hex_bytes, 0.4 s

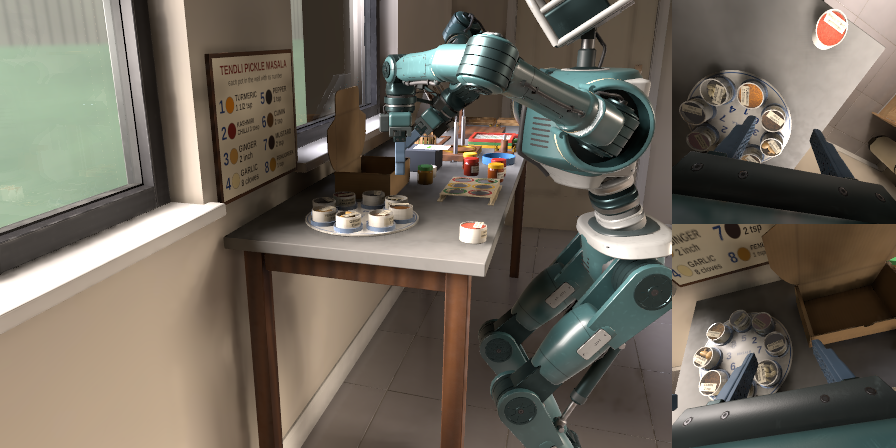R 171 264 1503, -67 71 24, 34 0 94, 76. L 135 271 1294, 0 100 0, -9 0 -100, 76. Base. Camera 431, -1 30 95, 100 3 0

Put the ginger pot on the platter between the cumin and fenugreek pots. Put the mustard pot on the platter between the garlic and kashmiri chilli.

done
